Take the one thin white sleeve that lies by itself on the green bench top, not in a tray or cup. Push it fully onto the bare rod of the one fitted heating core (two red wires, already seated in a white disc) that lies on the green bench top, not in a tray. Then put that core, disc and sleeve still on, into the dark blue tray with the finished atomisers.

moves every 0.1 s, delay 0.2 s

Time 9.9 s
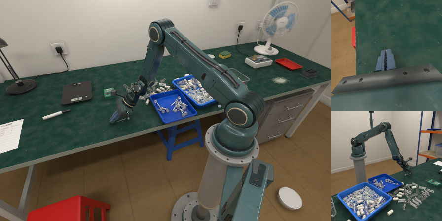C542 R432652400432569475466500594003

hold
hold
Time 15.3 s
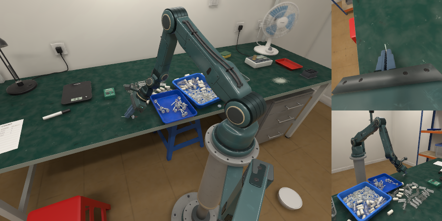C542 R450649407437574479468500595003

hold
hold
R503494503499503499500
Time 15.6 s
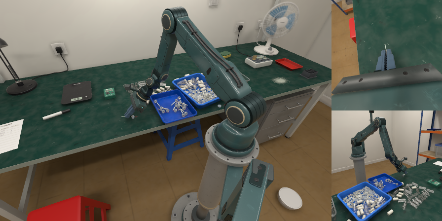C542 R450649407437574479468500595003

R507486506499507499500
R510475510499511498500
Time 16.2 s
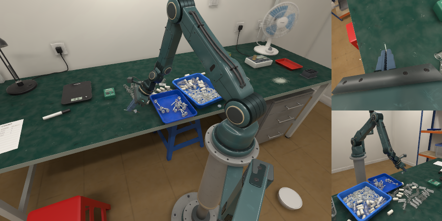C542 R455638412437577490487503599003

R532493530498530494500
R535498532498531494500
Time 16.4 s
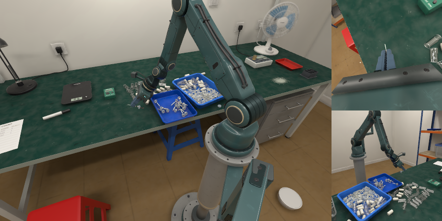C542 R461635417438578500505504600003

R537500533498532494500
R537501533498532494500
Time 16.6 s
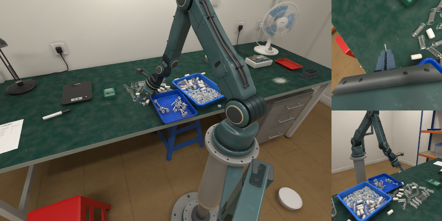C542 R468634423442581511526505596003

R538500534498533493500
R537501533498532493500
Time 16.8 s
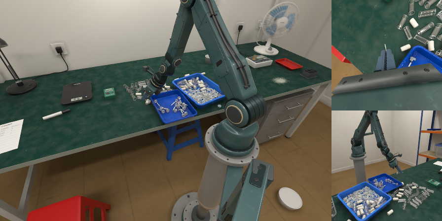C542 R475634430449583522547505588003

R538502533498532494500
R538507533498531494500
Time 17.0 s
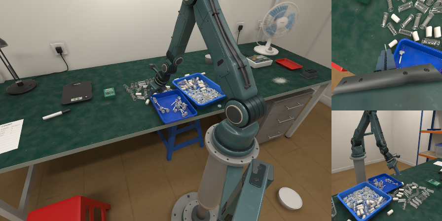C542 R483634436459586531565504576003

R537512531498528495500
R528515523499519496500
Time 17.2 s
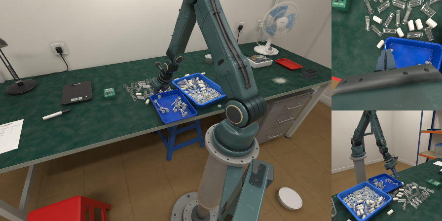C542 R490635443469588537579502561003

R516514513499509498500
R507509505500503499500
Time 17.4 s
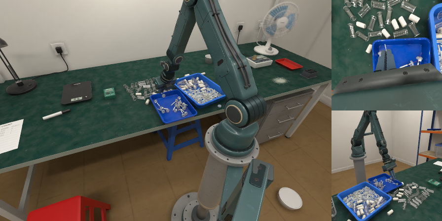C542 R496638448478589540588501548003

hold
hold
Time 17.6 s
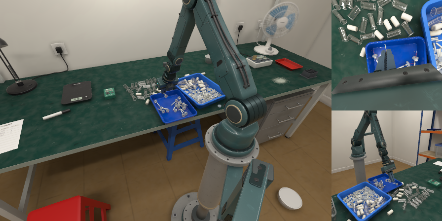C542 R498640449479589540589500545003

R499500500
hold
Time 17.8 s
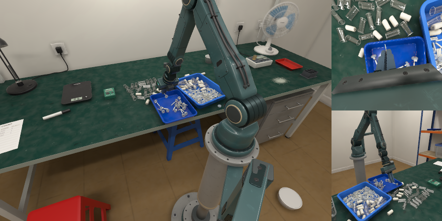C542 R498640449480589541589500545003

R499505499497500499500
R500513497493500496500
R500520495489500494500
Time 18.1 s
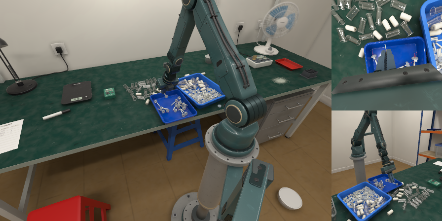C542 R498641449480590540589500545003

R500523494488500494500
R500521494489500495500
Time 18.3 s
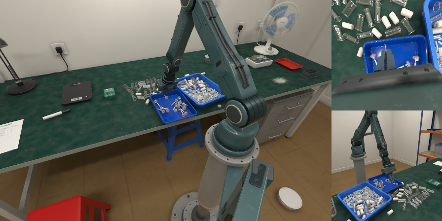C542 R498645449483593533589500545003

R501517494493500497500
R502511495496500498500
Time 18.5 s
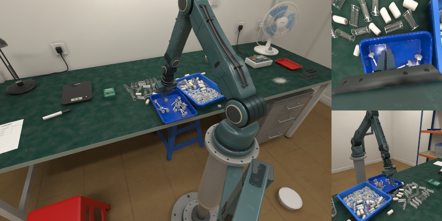C542 R498649447487596526589500545003

hold
hold
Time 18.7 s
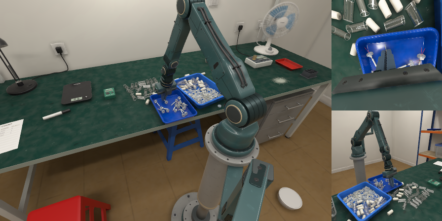C542 R498652446488597523589500545003

R500500500
hold
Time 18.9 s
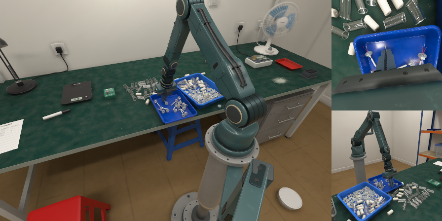C542 R498652446489597522589500545003

R500500500500500500512
hold
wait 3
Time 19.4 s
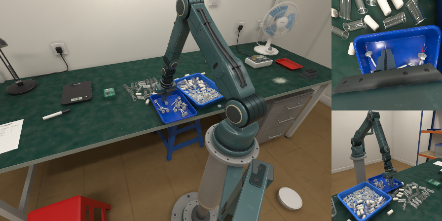C542 R498652446489597522589500545005

hold
R500499500
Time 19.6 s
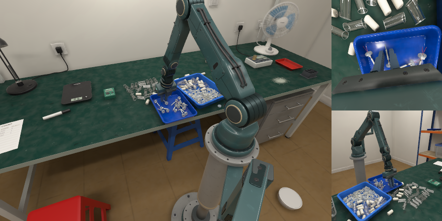C542 R498652446489597522589500545015

R500494500501500500500
R500487500
R499480500501500501500
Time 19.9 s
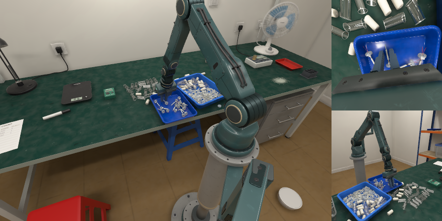C542 R499651446489597523589500545015

R500474500502500502523
R501470498504500502500
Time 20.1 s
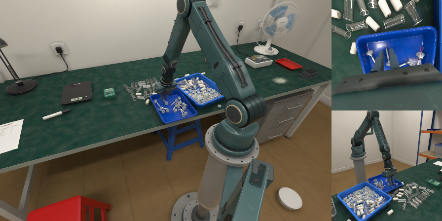C542 R498648446488596523589500545015

R502469497506500503500
R502466495508500504500
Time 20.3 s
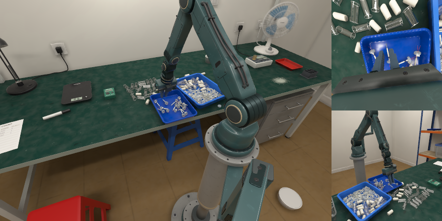C542 R499642446487596526589500545015

R503465494510500505500
R503468494509500505500
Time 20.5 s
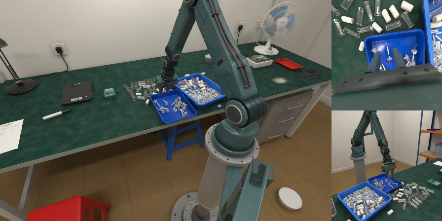C542 R499635445484594531589500545038

R503476495507500504500
R502486497504500502500
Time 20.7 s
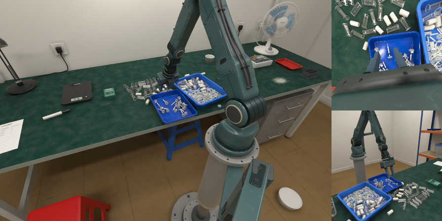C542 R500629444481591537589500545038

hold
hold
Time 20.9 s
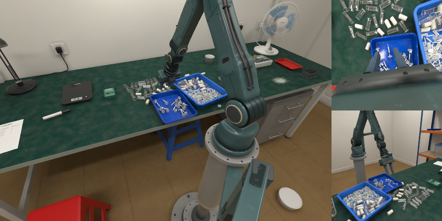C542 R500625443479589540589500545038

hold
hold
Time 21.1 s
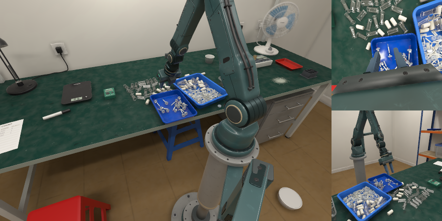C542 R500625443479589540589500545038

hold
hold
